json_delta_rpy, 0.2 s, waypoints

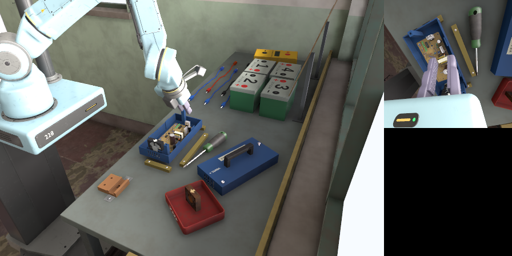R 540 175 130, 11 43 -89, 97 -25 0, 18. Camera 916 -495 582, -39 73 -56, 89 45 -4

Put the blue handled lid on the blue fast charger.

{"arm": {"position": {"x": -53.9, "y": -8.9, "z": -7.2}, "rotation": {"roll": 2.4, "pitch": -0.7, "yaw": 10.0}}}
